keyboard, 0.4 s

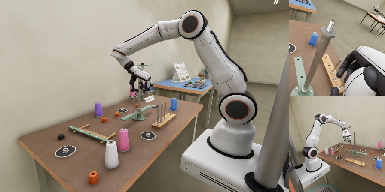R -16 236 939, -1 99 16, 98 -2 17, 15, tips 24 41 155, 25 93 156, 9 61 104, -14 57 89, -31 57 81. Base. Camera 458, 1 27 96, 100 -3 0

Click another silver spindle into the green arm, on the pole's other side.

> d77 f10 s44 q3 j1 middle 0 0 1 ring 0 0 2 little -1 -1 2
